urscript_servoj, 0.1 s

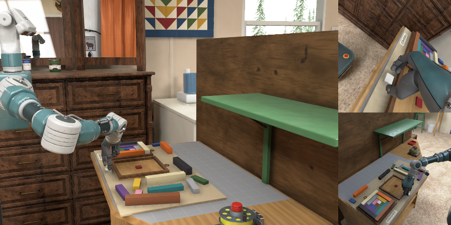R joints 60 63 -77 119 97 -56 -46, 391 -109 41, 0 1 -100, -3 100 1, 38, tips 15 20 124, 24 73 125, 6 74 125, -10 40 66, -21 39 59. Torso joints 657. Base. Camera 198 -1480 517, 31 93 -19, 95 -32 -1
servoj([1.0408, 1.1077, -1.3401, 2.0781, 1.6976, -0.9687, -0.8018])
rq_move(155)
set_thumb([0.015, 0.020, 0.124])
set_index([0.024, 0.073, 0.125])
set_middle([0.006, 0.074, 0.125])
set_ring([-0.010, 0.040, 0.066])
set_little([-0.021, 0.039, 0.059])
set_torso([0.657])
set_base([0.000, 0.000, 0.0000])

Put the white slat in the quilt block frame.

servoj([1.0174, 1.0999, -1.3490, 2.0631, 1.6805, -0.9485, -0.8166])
rq_move(160)
set_thumb([0.015, 0.022, 0.124])
set_index([0.024, 0.071, 0.125])
set_middle([0.006, 0.072, 0.125])
set_ring([-0.010, 0.041, 0.066])
